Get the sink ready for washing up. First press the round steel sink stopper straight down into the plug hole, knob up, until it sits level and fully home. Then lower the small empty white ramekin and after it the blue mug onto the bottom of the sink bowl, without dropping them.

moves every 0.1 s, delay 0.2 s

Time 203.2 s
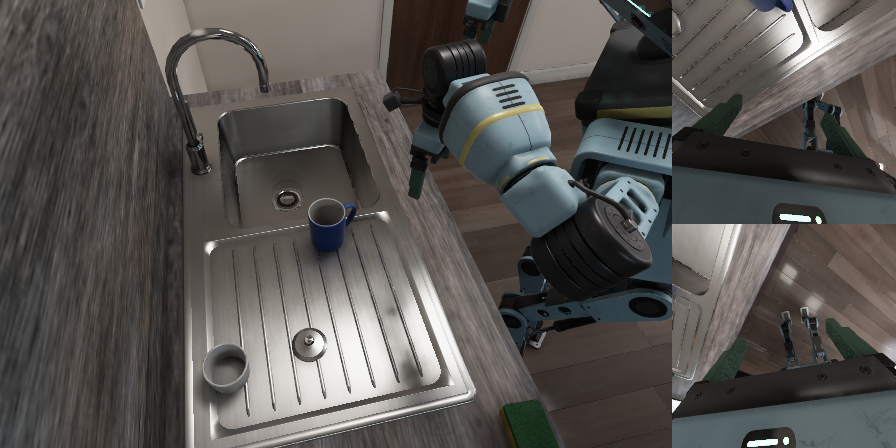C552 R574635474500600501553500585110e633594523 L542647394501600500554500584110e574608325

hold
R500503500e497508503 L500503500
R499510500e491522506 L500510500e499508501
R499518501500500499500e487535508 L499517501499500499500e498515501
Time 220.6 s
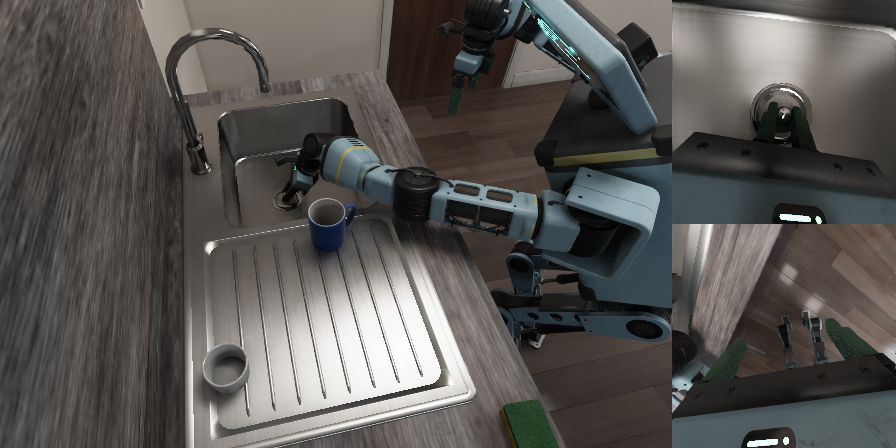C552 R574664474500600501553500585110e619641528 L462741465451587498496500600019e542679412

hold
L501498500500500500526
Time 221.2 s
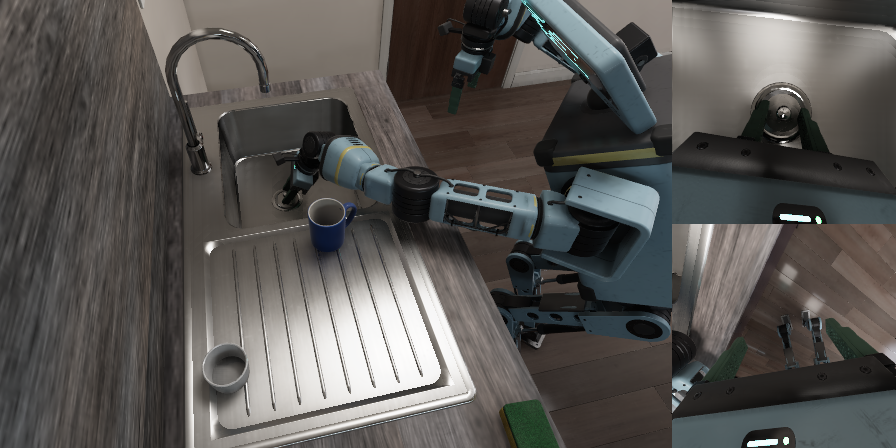C552 R574664474500600501553500585110e619641528 L462741465451587498496500600045e542679412

L502487502500500500540
L503473503500500500540
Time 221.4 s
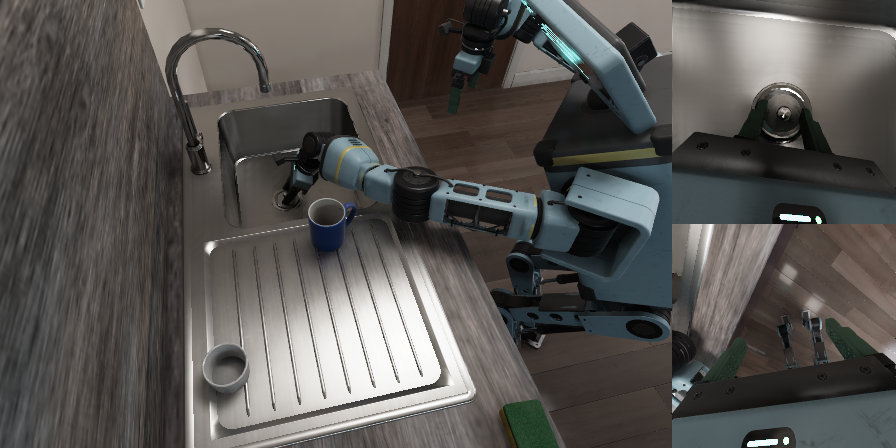C552 R574664474500600501553500585110e619641528 L462741465451587498496500600060e542679411

L504460501500499500536
L505452497
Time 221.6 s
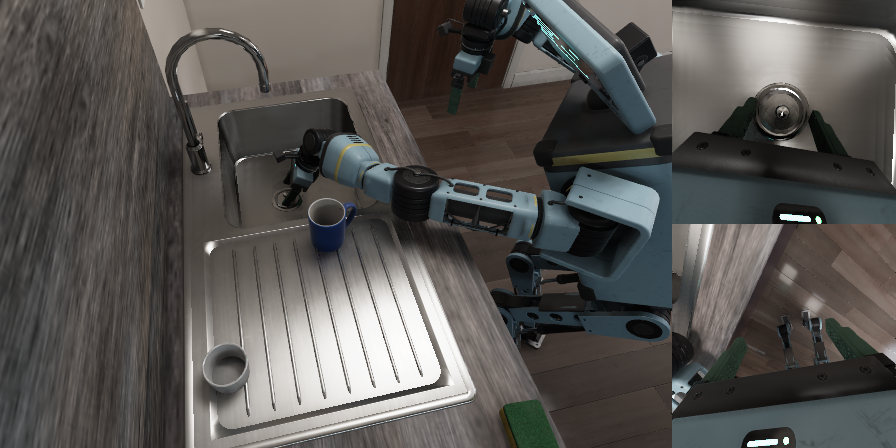C552 R574664474500600501553500585110e619641528 L463735466451587498496500600088e541676410

L504449490500498500500
L502452482500496500500
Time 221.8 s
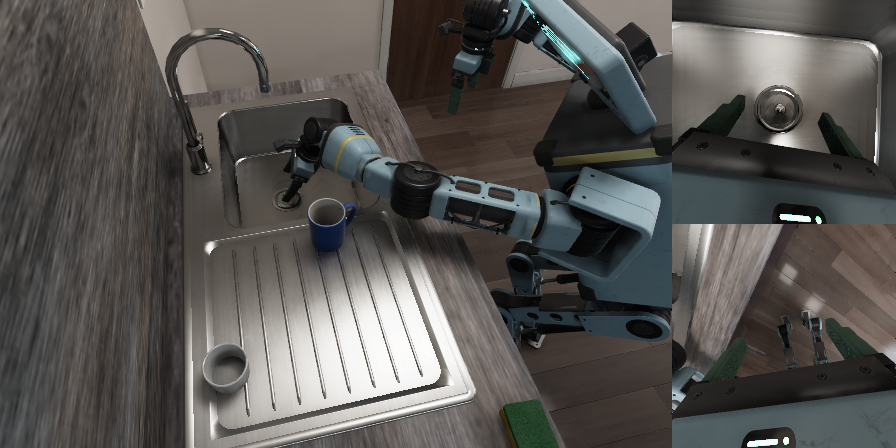C552 R574664474500600501553500585110e619641528 L464725466451587498496500600110e540670408

L499457473500496501500
L497462465500496501500
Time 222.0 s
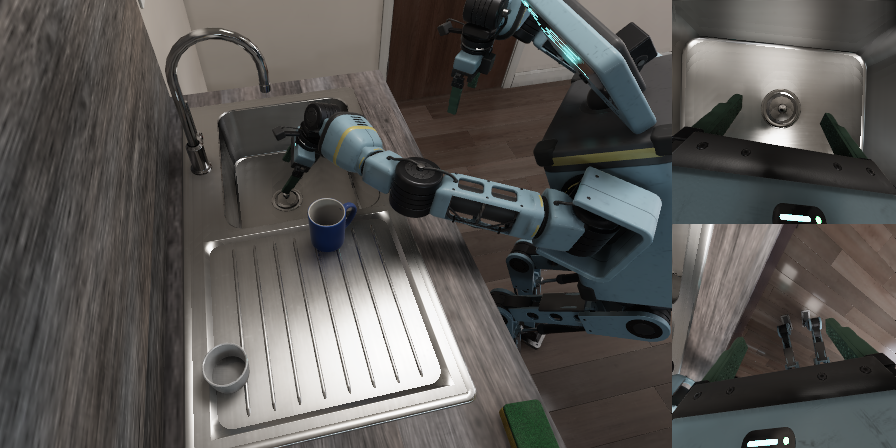C552 R574664474500600501553500585110e619641528 L464716463451587497494500600110e540667405

L495469458500496501500
L494475454500496501500
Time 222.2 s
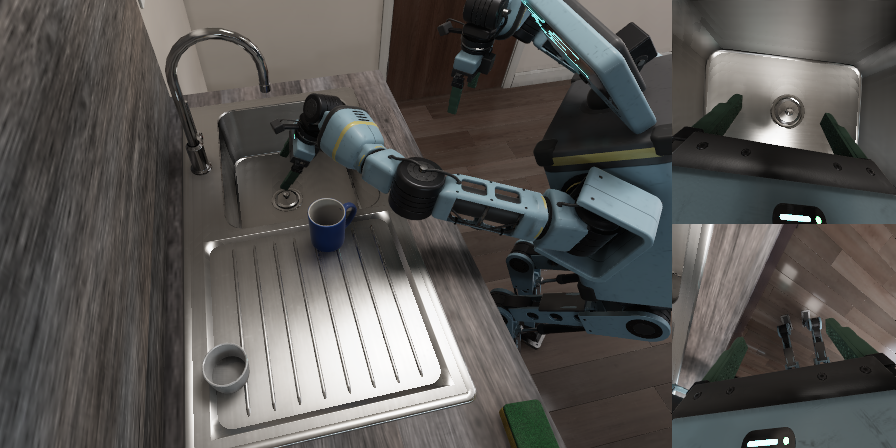C552 R574664474500600501553500585110e619641528 L464707456450587495491500600110e539662400

L492480451500495501500
L492483450500495501500
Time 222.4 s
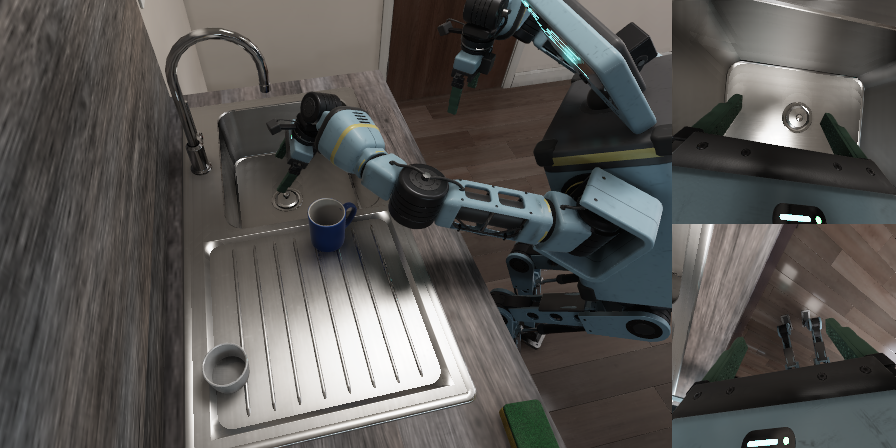C552 R574664474500600501553500585110e619641528 L463701447450586494488500599110e538658392

L492485450499496500500
L492485450499496500500
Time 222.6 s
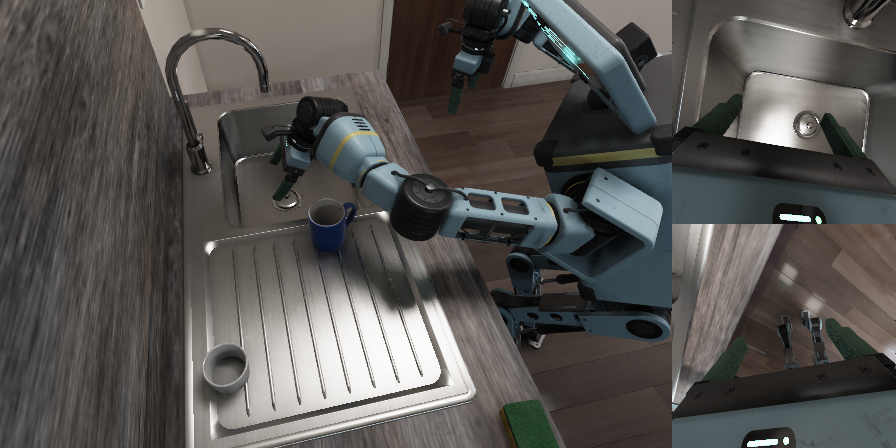C552 R574664474500600501553500585110e619641528 L461695433449586492483499599110e538656379

L492485450500496501500
L492485449500496501500e508493469
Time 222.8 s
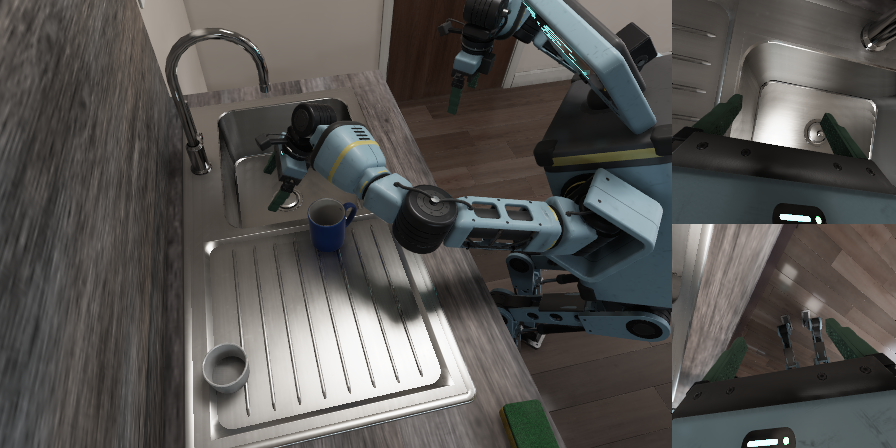C552 R574664474500600501553500585110e619641528 L459692422449586490480500598110e539655372

L492484449500496501500e508494472
L493485449499495501500
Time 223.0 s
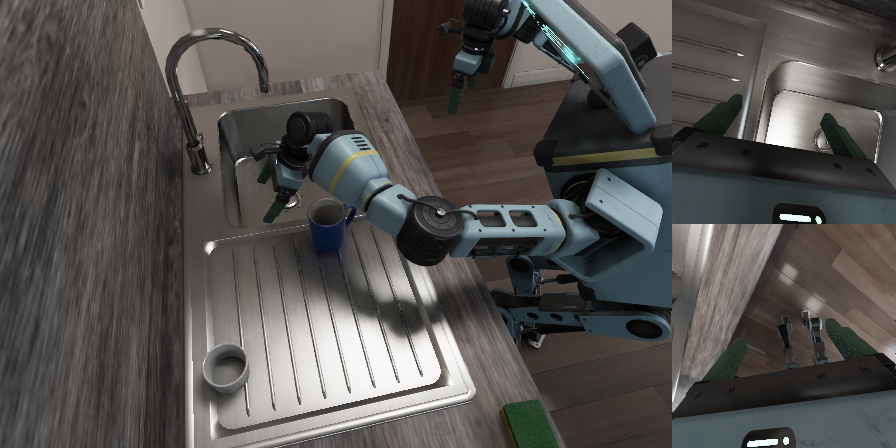C552 R574664474500600501553500585110e619641528 L458690414449585489478500598110e540655368

L493487449499495501500
L493488448500496501500
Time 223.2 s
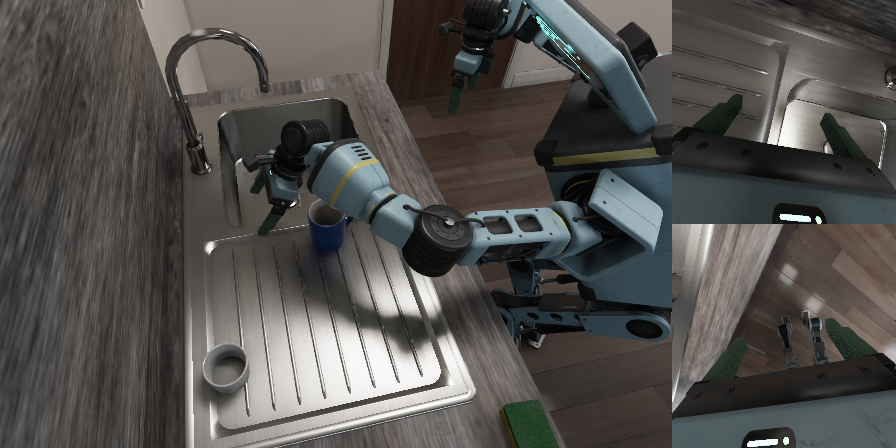C552 R574664474500600501553500585110e619641528 L456685399449585486474500597110e543653359

L495490447500496501500
L496492447499496501500
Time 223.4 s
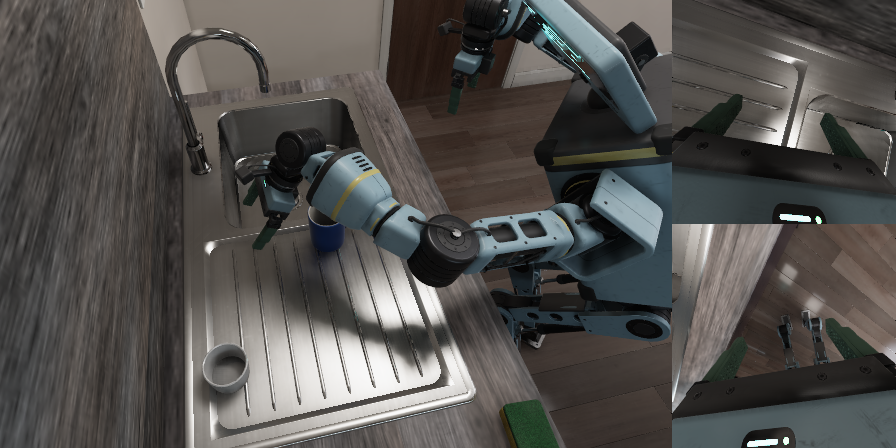C552 R574664474500600501553500585110e619641528 L454683388448584485471500596110e545654354

L497495448499496501500
L498497447499496501500
